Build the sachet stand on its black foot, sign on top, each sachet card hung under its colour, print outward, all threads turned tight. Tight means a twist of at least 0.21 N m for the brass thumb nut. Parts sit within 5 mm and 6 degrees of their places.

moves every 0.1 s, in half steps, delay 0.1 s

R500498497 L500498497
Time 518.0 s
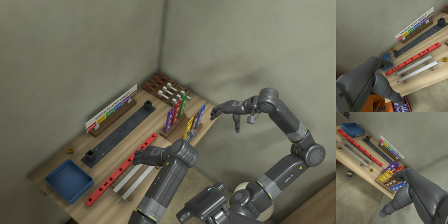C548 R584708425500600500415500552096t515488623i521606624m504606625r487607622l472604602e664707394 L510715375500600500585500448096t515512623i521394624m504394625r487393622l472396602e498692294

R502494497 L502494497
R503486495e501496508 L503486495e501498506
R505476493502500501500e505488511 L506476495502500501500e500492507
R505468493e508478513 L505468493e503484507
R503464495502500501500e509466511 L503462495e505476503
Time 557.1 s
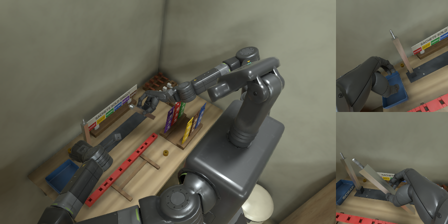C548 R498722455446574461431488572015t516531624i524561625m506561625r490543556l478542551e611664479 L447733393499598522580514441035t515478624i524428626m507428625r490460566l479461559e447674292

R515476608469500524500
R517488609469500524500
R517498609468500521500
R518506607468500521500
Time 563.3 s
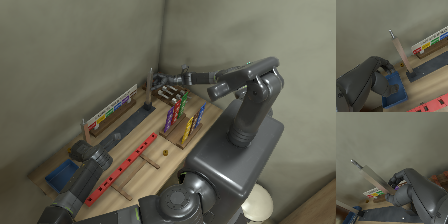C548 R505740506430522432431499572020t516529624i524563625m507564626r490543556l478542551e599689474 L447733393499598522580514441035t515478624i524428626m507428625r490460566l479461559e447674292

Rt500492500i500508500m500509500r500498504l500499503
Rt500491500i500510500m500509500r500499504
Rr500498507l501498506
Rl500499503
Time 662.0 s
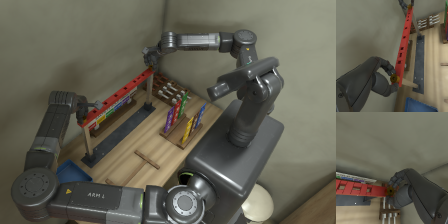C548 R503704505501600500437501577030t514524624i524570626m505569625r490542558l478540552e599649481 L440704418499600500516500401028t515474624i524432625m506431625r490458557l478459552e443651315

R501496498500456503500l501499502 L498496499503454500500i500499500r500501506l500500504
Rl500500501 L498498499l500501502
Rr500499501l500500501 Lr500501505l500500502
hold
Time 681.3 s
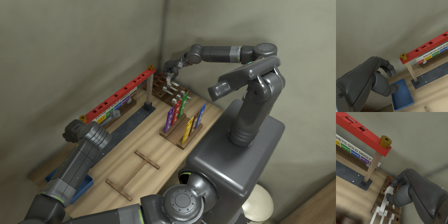C548 R530723512495600494420499560008t515531624i515562625m506545563r490541557l478541551e625656475 L446702393499598522580514441031t515477625i524430625m506430625r490460566l478461559e445660290

R483408421
R468418417
R451428414498498499500e469484514
R439440412e450478519 Le500498500
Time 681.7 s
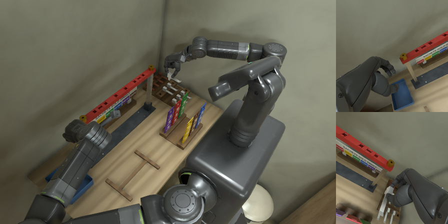C548 R525706496495600494420499560008t515531624i515562625m506545563r490543556l478542551e625653475 L446702393499598522580514441031t515477625i524430625m506430625r490460566l478461559e445660290

R429452412e429474523
R422464414
R416470415
R412476417
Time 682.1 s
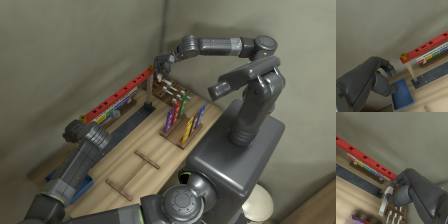C548 R510697479495600494419500559008t515531624i515562625m506545563r490543556l478542551e609649480 L446702393499598522580514441031t515477625i524430625m506430625r490460566l478461559e445660290

R411484419
R410488420e386482503
R409494422e379482493
R408494423e383484485
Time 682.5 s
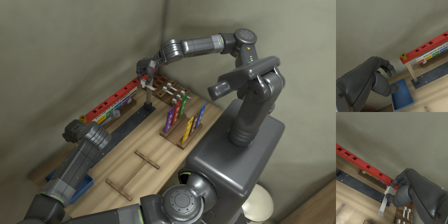C548 R489694462496600493419500559008t515531624i515562625m506545563r490543556l478542551e585645481 L446702393499598522580514441031t515477625i524430625m506430625r490460566l478461559e445660290

R408494423e384486476
R410494423
R410492423
R409492425
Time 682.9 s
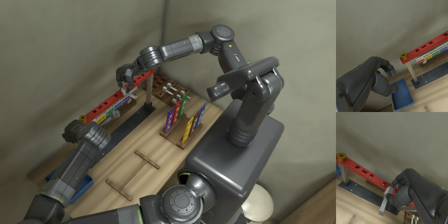C548 R472694449496600493419501559008t515531624i515562625m506545563r490543556l478542551e561643475 L446702393499598522580514441031t515477625i524430625m506430625r490460566l478461559e445660290

R409494425499500502500e394496444
R412498427e405494439
R431510442
R455524460
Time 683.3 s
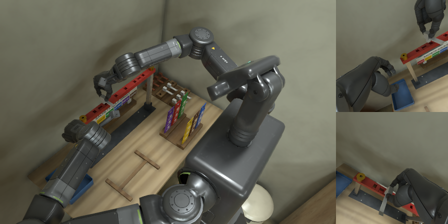C548 R453693434496600493419501559008t515531624i515562625m506545563r490543556l478542551e542643464 L446702392499598522580514442031t515477625i524430625m506430625r490460566l478461559e445660290

R478516480
hold
hold
hold
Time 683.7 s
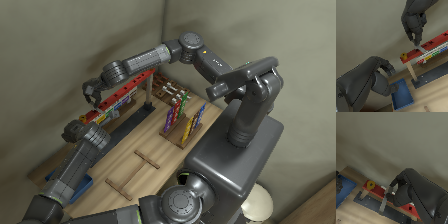C548 R448696430495600493419501559008t515531624i515562625m506545563r490543556l478542551e539644462 L446702392499598522580514441031t515477625i524430625m506430625r490460566l478461559e445660290

hold
hold
hold
R505498504
